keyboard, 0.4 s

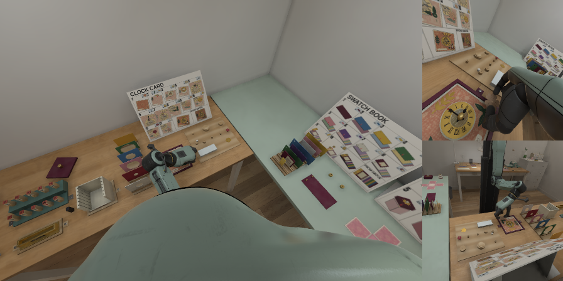R -132 797 412, 1 99 15, 83 -9 55, 19, tips 23 30 129, 23 82 130, 8 54 77, -13 51 70. Base. Camera 832, 0 83 56, 100 0 0

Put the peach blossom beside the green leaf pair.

> a6 f20 s7 k5 e1 l1 x4
